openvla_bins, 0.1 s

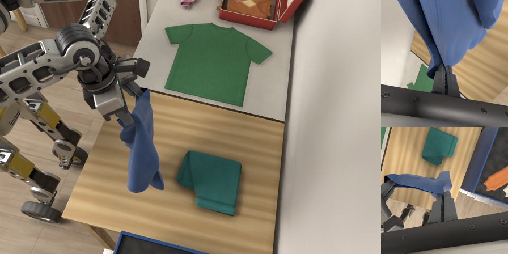R -141 -20 681, 22 54 81, 32 75 -58, 3. L -145 -90 873, 50 51 70, -86 25 44, 2. Base. Camera 1836, 8 -50 -86

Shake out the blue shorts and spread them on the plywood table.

126 128 129 127 123 121 0 128 124 128 134 132 139 1 128 128 128
